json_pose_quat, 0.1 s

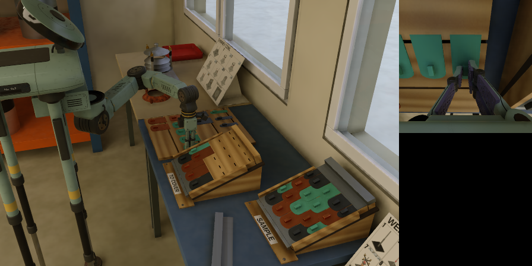R 625 -81 21, 0 1 -100, -6 -100 -1, 11. Base. Camera 169 -1491 942, 29 81 -50, 94 -34 0
{"arm": {"position": [0.625, -0.081, 0.021], "rotation": [0.003, -1.000, 0.030, -0.001], "gripper": 0.011}, "base": [0.000, 0.000, 0.000]}

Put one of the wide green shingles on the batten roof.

{"arm": {"position": [0.625, -0.081, 0.031], "gripper": 0.000}}
